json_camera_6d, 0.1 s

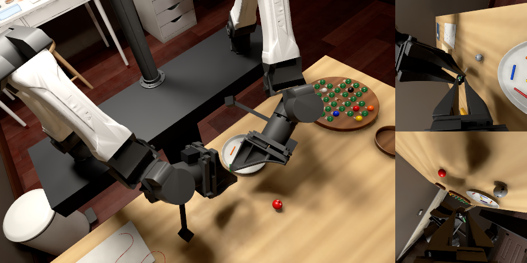R 72 106 594, 84 -21 50, -54 -25 80, 22. L 84 78 599, -49 87 5, 33 13 94, 13. Camera 1429, -17 -58 -79
{"right": {"position": [0.072, 0.106, 0.594], "rotation": [0.047, 0.946, 0.321, -0.541, -0.246, 0.804], "gripper": 0.022}, "left": {"position": [0.084, 0.078, 0.599], "rotation": [-0.809, -0.476, 0.346, 0.327, 0.125, 0.937], "gripper": 0.013}}

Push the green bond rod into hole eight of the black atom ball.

{"right": {"position": [0.071, 0.105, 0.596], "rotation": [0.025, 0.937, 0.350, -0.547, -0.280, 0.789], "gripper": 0.012}, "left": {"position": [0.089, 0.076, 0.598], "rotation": [-0.807, -0.478, 0.347, 0.328, 0.125, 0.936], "gripper": 0.013}}
